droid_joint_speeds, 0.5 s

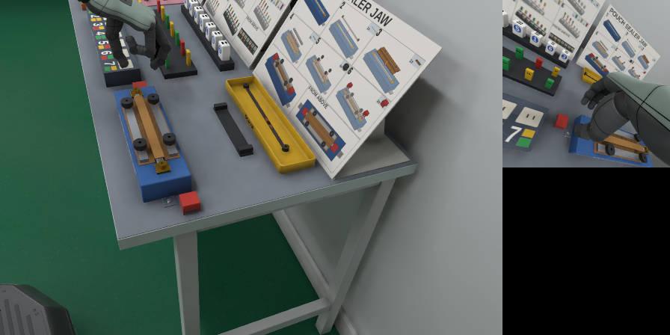R joints -21 9 91 -26 -73 44, 614 130 902, 0 -1 -100, 93 -37 0, 46, tips 19 24 149, 31 89 150, 9 89 150, -13 48 80. Torso joints 789. Base. Camera 375 -690 1361, 42 60 -68, 86 -51 7

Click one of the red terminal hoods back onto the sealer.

[0.00, 0.00, -0.21, 0.16, 0.33, -0.30, 0.60, 0.000, 0.000, 0.000, 0.000, 0.000, 0.000, 0.000, 0.000, 0.000, 0.000, 0.000, 0.000, 0.000, 0.000, 0.000, 0.000]
